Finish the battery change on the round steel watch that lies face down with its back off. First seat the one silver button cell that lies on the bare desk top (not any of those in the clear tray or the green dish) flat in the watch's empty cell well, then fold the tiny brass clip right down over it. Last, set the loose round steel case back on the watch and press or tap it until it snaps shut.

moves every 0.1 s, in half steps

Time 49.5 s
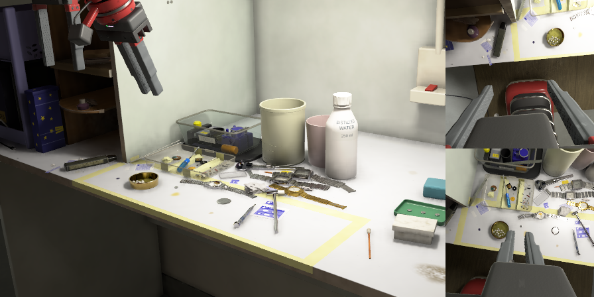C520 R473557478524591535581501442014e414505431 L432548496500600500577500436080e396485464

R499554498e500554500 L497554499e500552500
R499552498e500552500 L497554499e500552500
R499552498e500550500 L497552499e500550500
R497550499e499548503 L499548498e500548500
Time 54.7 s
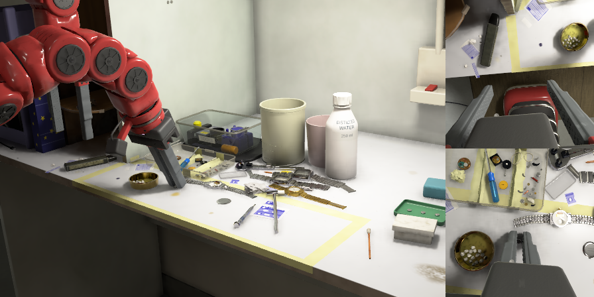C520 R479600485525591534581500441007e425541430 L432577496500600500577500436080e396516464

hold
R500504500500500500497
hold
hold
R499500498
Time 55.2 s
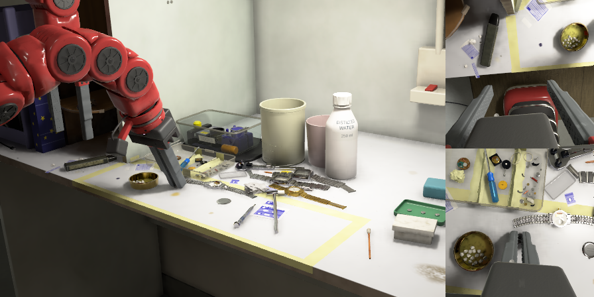C520 R480600485525591534581500441005e425541430 L432577496500600500577500436080e396516464

R499496498
R502488499500500500509
R506480500
R518476497
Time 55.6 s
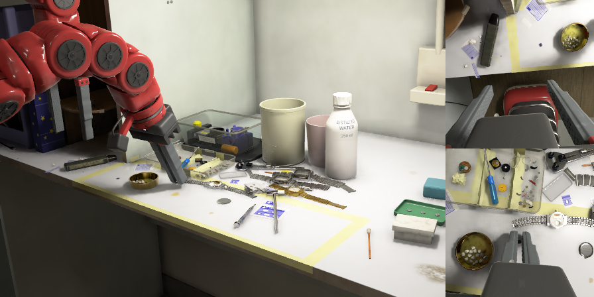C520 R480597485525591534581500441006e425540430 L432577496500600500577500436080e396516464

R535480495
R553484494
R564486494502500499509
R564488494502500499500
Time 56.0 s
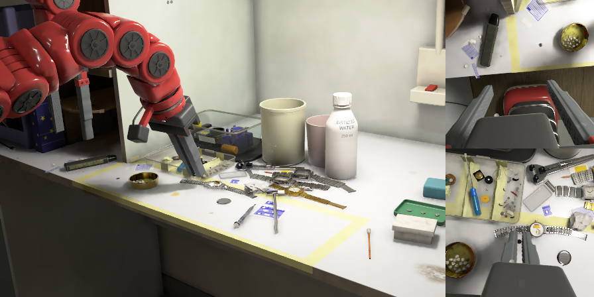C520 R490594484525591534581500441006e434537430 L432577496500600500577500436080e396516464

R553492494
R539494495
R522500496
hold
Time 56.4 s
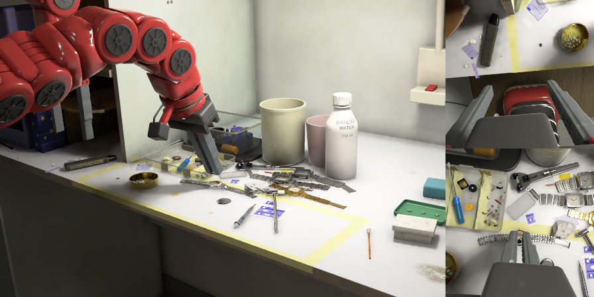C520 R497594484525591534581500441006e442535428 L432577496500600500577500436080e396516464

hold
hold
R500504500
R500508500
R500514500
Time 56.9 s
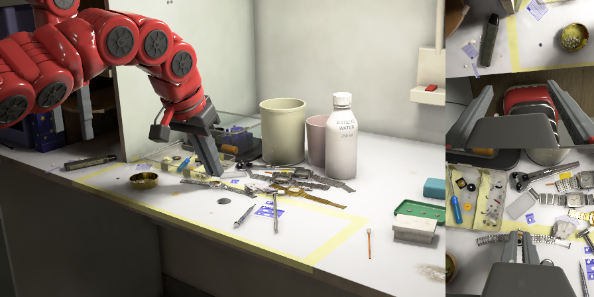C520 R497595484525591534581500441006e442536428 L432577496500600500577500436080e396516464

R500516500
R500516500
R500514500
R497510499
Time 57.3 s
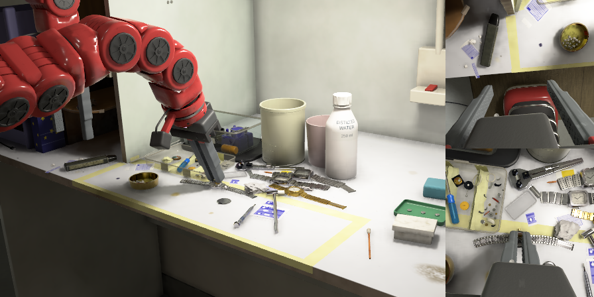C520 R497598484525591534581500441006e443537427 L432577496500600500577500436080e396516464

R497506499
R497504499
hold
hold
hold
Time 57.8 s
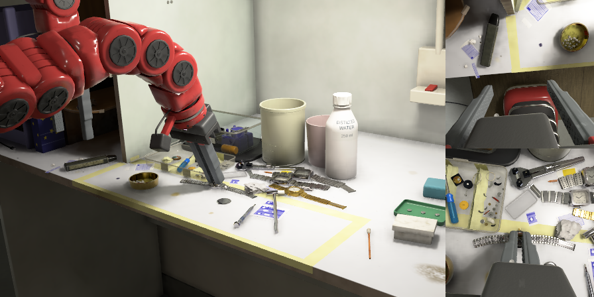C520 R497598484525591534581500441006e443537427 L432577496500600500577500436080e396516464

R499500498
R499500496
hold
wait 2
R499500498500500500510
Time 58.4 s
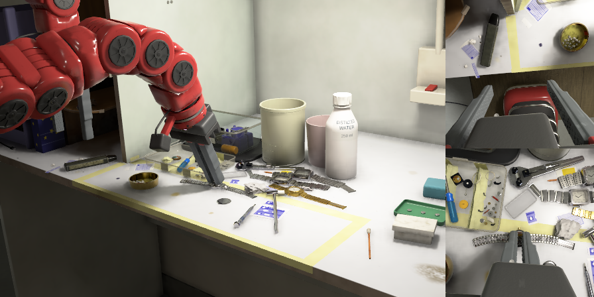C520 R497598483525591534581500441006e443537427 L432577496500600500577500436080e396516464

R499500498500500500506
hold
hold
hold
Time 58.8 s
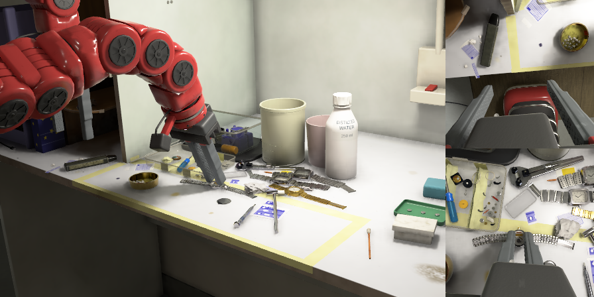C520 R497598483525591534581500441012e443537427 L432577496500600500577500436080e396516464

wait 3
R498498501
R498492501
R500486500500504500500
R500484500502510499500
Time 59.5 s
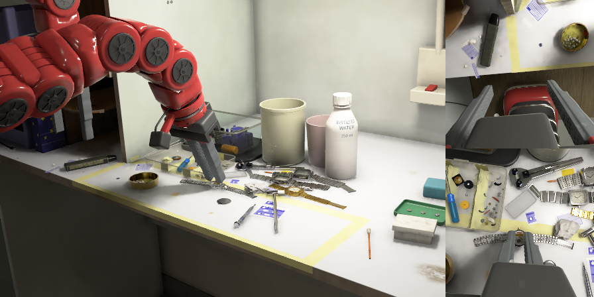C520 R497597483525591534581500441012e443537427 L432577496500600500577500436080e396516464

R501486502504520500500
R500492504504530500500
R501496504504538500500
R501498504504542500500
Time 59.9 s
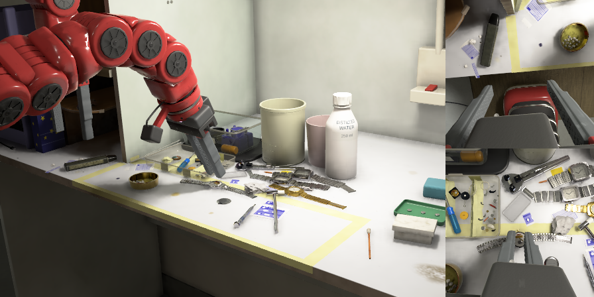C520 R497595484530590532570502429012e440537429 L432577496500600500577500436080e396516464

R503500503506544500500
R503500501506544500500
R501500502507544502500
R501498502507544502500
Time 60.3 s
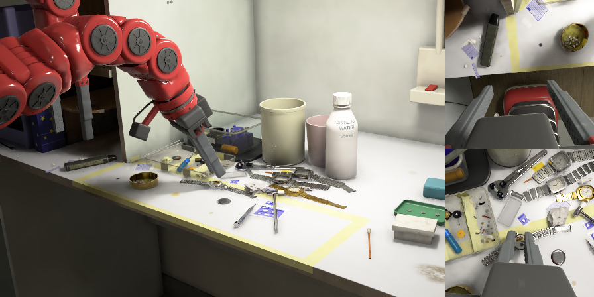C520 R498595485537589526548505412012e437537432 L432577496500600500577500436080e396516464

R503500501506544500500
R503498501506544500500
R504498500506544500500
R503498501507544502500
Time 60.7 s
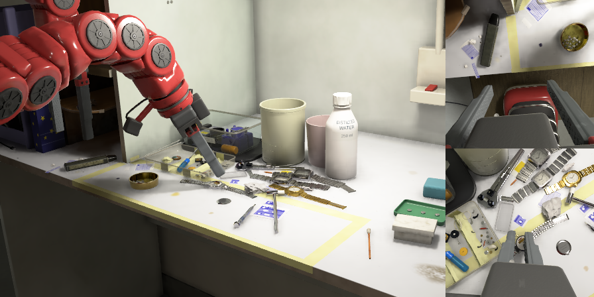C520 R498594485543588518522509403012e436537435 L432577496500600500577500436080e396516464

R502500499505542502500
R501500497505542502500
R502498499506544500500
R502498499506544500500
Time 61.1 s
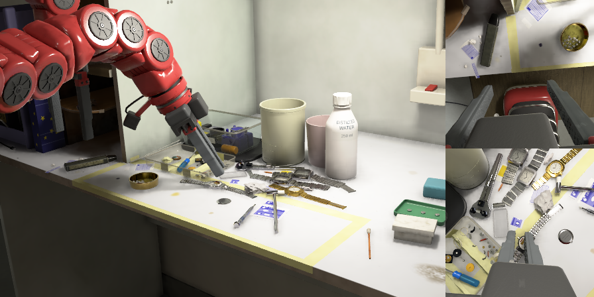C520 R499594485546588510496513401012e437534439 L432577496500600500577500436080e396516464

R500500496506544500500
R499500496507542502500
R499498498507542502500
R500498496505540502500
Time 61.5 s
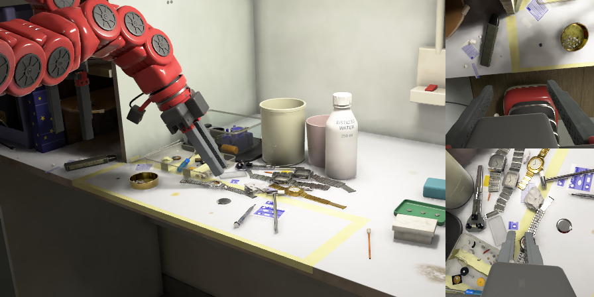C520 R499594485547588501469517406012e439531443 L432577496500600500577500436080e396516464

R499500496503532501500
R501498497503522501500
R497502497503512501500
hold
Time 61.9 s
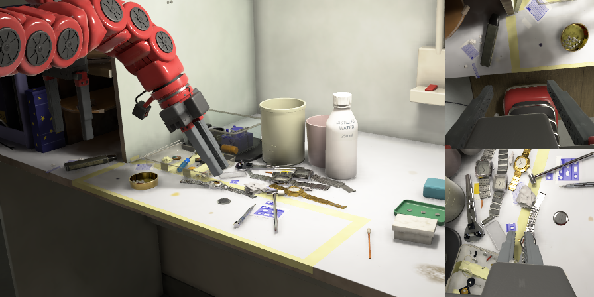C520 R499594485546589495454518413012e441527447 L432577496500600500577500436080e396516464

hold
hold
hold
R500504500
R498508501
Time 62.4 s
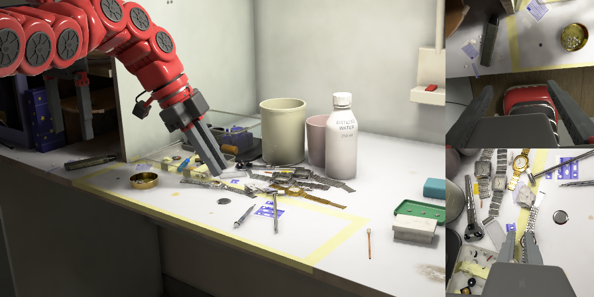C520 R499595485546589495454519413012e441527447 L432577496500600500577500436080e396516464

R497512499
R499516498
R499516498
R500514500
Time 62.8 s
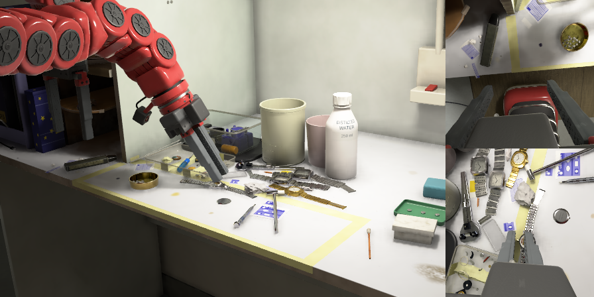C520 R499597484546589495454519413012e442528447 L432577496500600500577500436080e396516464

R498510501
R500506500
hold
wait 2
R499500498
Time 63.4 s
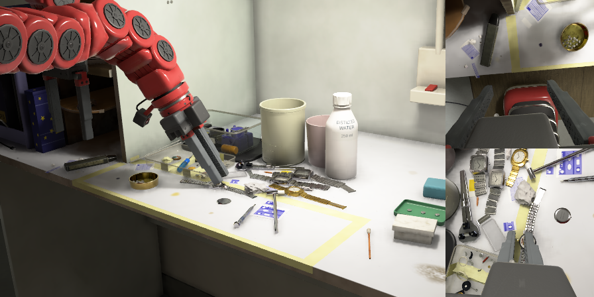C520 R499598485546589495454519413012e442527447 L432577496500600500577500436080e396516464

R500498500
R500496500
R503494501
R501498502
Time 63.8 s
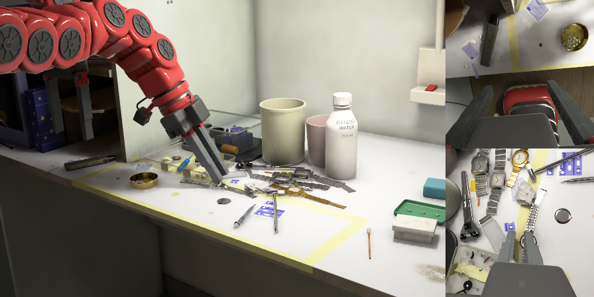C520 R500597485546589495454519413012e442527447 L432577496500600500577500436080e396516464

R503502503
R501506502
hold
R497504499
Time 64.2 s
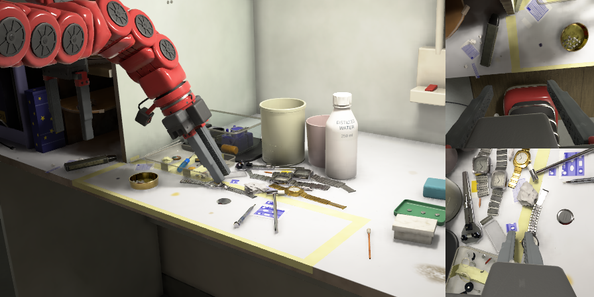C520 R500598485546589495454519413012e443526448 L432577496500600500577500436080e396516464

hold
hold
R497502499500496500500
R497502499500490500500
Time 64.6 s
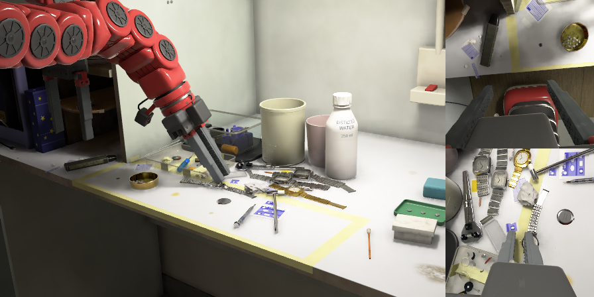C520 R500598485546589495455519413012e443526448 L432577496500600500577500436080e396516464

R496502500500482500500
R496504501500476500500e493522477
R496504501500472500500
R496504501500468500500
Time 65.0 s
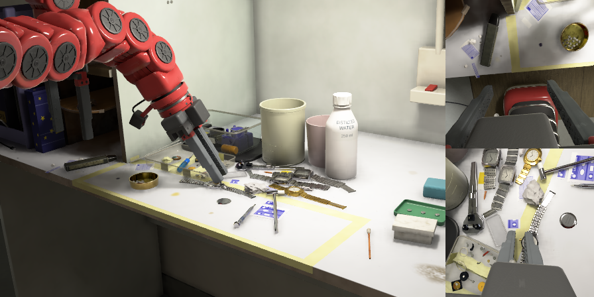C520 R499598486546589502468519407012e441530444 L432577496500600500577500436080e396516464

R497502499500468500500
R498502501500468500500
R497504499500468500500
R496502501500466500500
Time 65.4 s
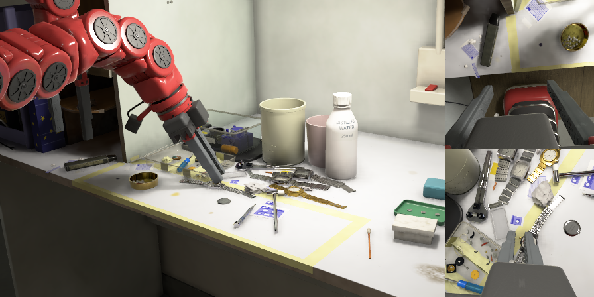C520 R498598486544589511488519403012e438535439 L432577496500600500577500436080e396516464

R496502500499466498500
R496504500499468498500
R496502500500468500500
R496502500500468500500
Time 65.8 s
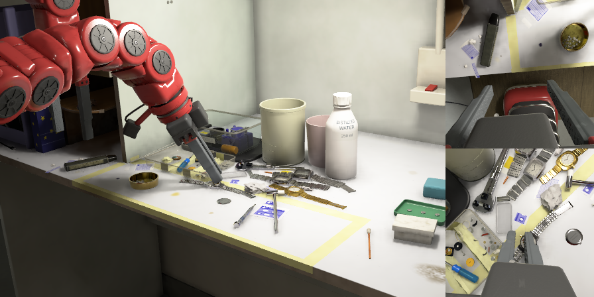C520 R498598486541589520508519402012e437537435 L432577496500600500577500436080e396516464

R496502500500468500500
R493502498500468500500
R495502498500468500500
R495502498500466500500
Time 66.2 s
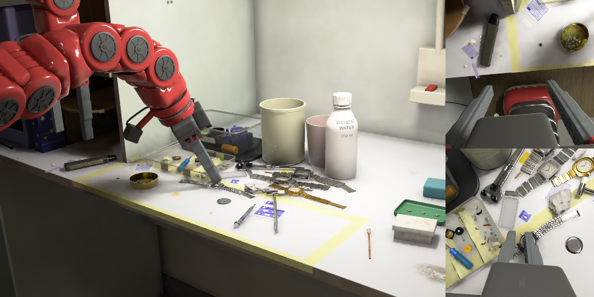C520 R497598486537589528527519406012e437539432 L432577496500600500577500436080e396516464

R497502499500466500500
R497502499500468500500e514494481 Le499500498
R497502497500468500500
R497502497500468500500
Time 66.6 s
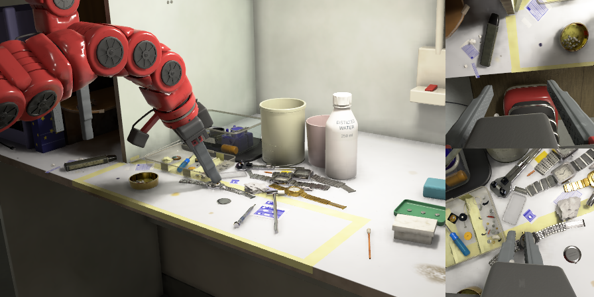C520 R496598486530589535546519413012e438538429 L432577496500600500577500436080e396516464

R495502498500468500500
R497502497500470500500
R497502497500476500500
R497502499500484500500
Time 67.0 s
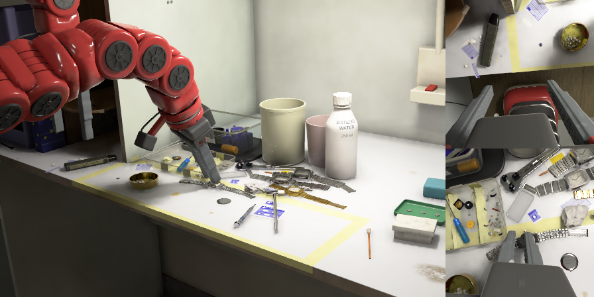C520 R495598486523589540560519422012e441538426 L432577496500600500577500436080e396516464

R499502498
hold
hold
hold
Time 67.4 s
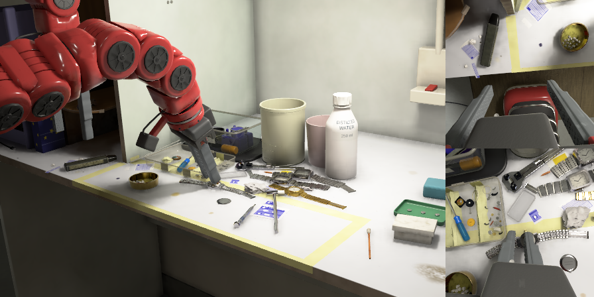C520 R495598486523589540562519424012e442538426 L432577496500600500577500436080e396516464

R499500498
R499496498
R500490500
R500484500
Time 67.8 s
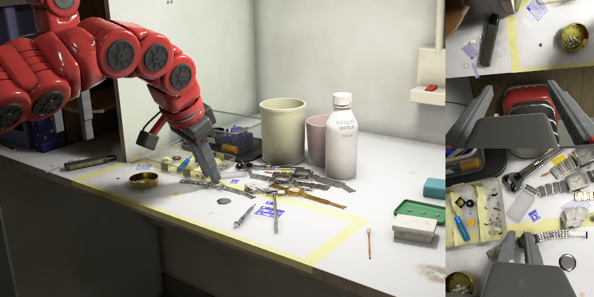C520 R495597486523589540562519424012e442538426 L432577496500600500577500436080e396516464

R498480501
R497482499
R497486499
hold
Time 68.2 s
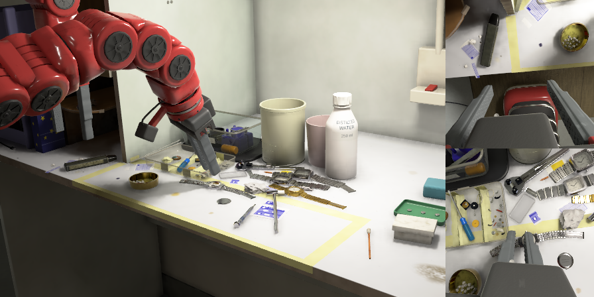C520 R495594486523589540562519424012e441536427 L432577496500600500577500436080e396516464

hold
hold
R503502490499498498520
R508504477496496495500
R515506457490494491500
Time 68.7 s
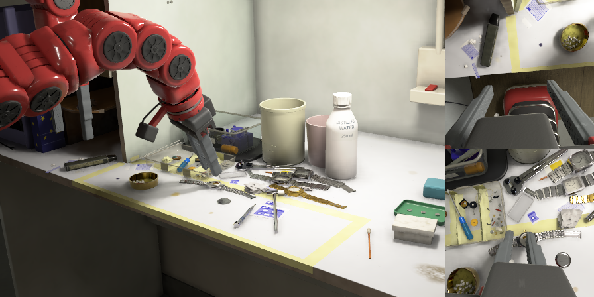C520 R496594484523589540563517424025e441536426 L432577496500600500577500436080e396516464

R519506441487494488500
R524506430484494487500
R526508430484494487500
R519510441485494489500
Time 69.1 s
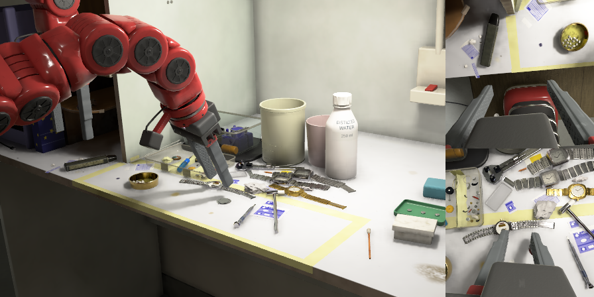C520 R499595473528590533567506426032e438539425 L432577496500600500577500436080e396516464

R515506457488496492500
R506504478
hold
hold
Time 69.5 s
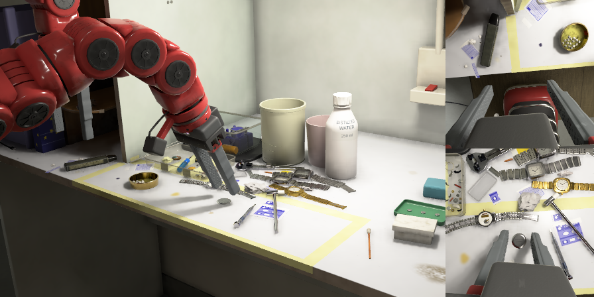C520 R502595468531591529568500427032e438540424 L432577496500600500577500436080e396516464

hold
R499506498
R497512499
R497518499
R497520499
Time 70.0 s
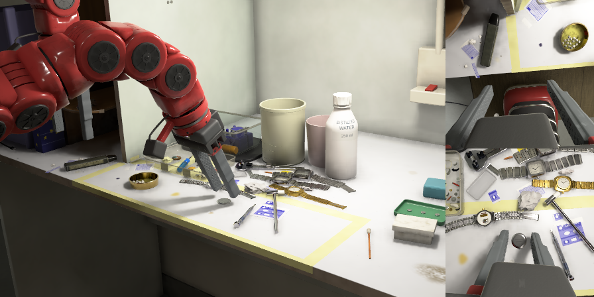C520 R501597468531591529568500427032e438541424 L432577496500600500577500436080e396516464

R499518498
R499514498
R499508498
R499506498
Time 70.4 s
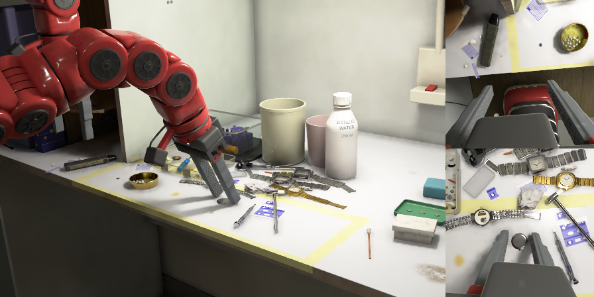C520 R502600468531591529568500427032e438542423 L432577496500600500577500436080e396516464

hold
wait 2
R499502498500500500497
hold
hold
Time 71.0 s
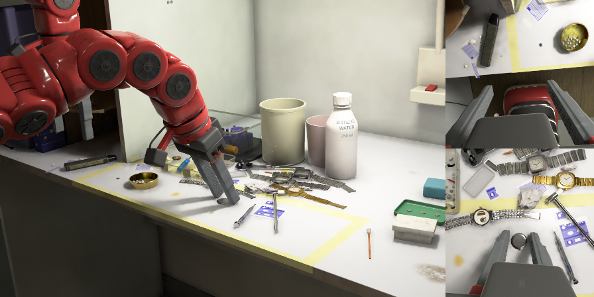C520 R502600468531591529568500427029e438542423 L432577496500600500577500436080e396516464

R499502498500500500497
hold
R499502498500500500497
hold
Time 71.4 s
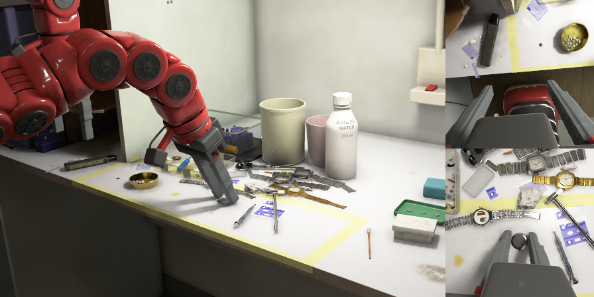C520 R502600468531591529568500427024e438543423 L432577496500600500577500436080e396516464

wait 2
R498498501
R498494501
R498486501
R497478503
R495476515
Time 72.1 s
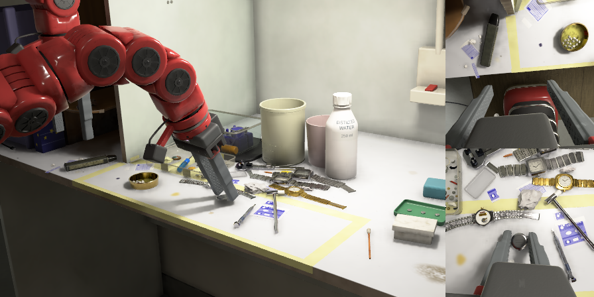C520 R501598468531591529568500427024e438542423 L432577496500600500577500436080e396516464

R490478530
R487482544
R482486552
R484488556
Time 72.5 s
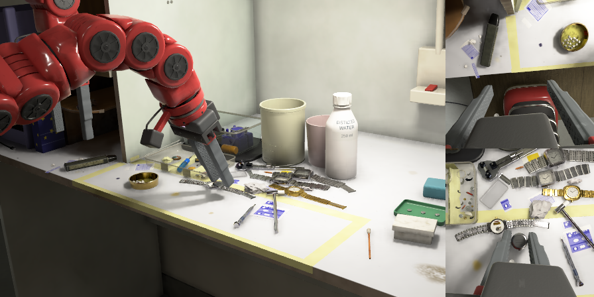C520 R500594475531591529568500427024e438538427 L432577496500600500577500436080e396516464

R485488553
R487490542
R490494528
R493498514
